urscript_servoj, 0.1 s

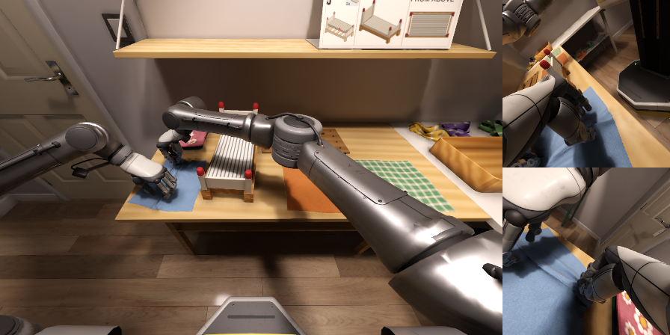R joints 89 1 -70 58 94 -53 -19, 626 303 822, 1 1 -100, 2 100 1, 0, tips 18 47 132, 26 57 136, 6 54 135, -11 55 131. L joints 29 77 -24 124 112 -74 -51, 469 309 816, 0 0 -100, 12 99 0, 34, tips 14 -26 134, 25 -76 136, 6 -76 135, -11 -77 132. Torso joints 576. Base. Head 0 45. Camera 136 4 1277, 70 0 -71, 0 -100 0
servoj([1.5480, 0.0106, -1.2297, 1.0195, 1.6373, -0.9313, -0.3360]) # right
rq_move(255) # right
set_thumb([0.018, 0.047, 0.132]) # right
set_index([0.026, 0.057, 0.136]) # right
set_middle([0.006, 0.054, 0.135]) # right
set_ring([-0.011, 0.055, 0.131]) # right
servoj([0.5142, 1.3457, -0.4239, 2.1651, 1.9630, -1.2971, -0.8884]) # left
rq_move(170) # left
set_thumb([0.014, -0.026, 0.134]) # left
set_index([0.025, -0.076, 0.136]) # left
set_middle([0.006, -0.076, 0.135]) # left
set_ring([-0.011, -0.077, 0.132]) # left
set_torso([0.576])
set_base([0.000, 0.000, 0.0000])
set_head([0.0014, 0.7856])

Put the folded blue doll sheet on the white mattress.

set_thumb([0.018, 0.048, 0.133]) # right
set_index([0.025, 0.055, 0.135]) # right
servoj([0.5205, 1.3403, -0.4292, 2.1579, 1.9625, -1.3086, -0.8981]) # left
rq_move(156) # left
set_thumb([0.014, -0.023, 0.134]) # left
set_index([0.025, -0.079, 0.136]) # left
set_middle([0.006, -0.079, 0.135]) # left
set_ring([-0.011, -0.079, 0.132]) # left
set_base([0.000, 0.000, 0.0003])
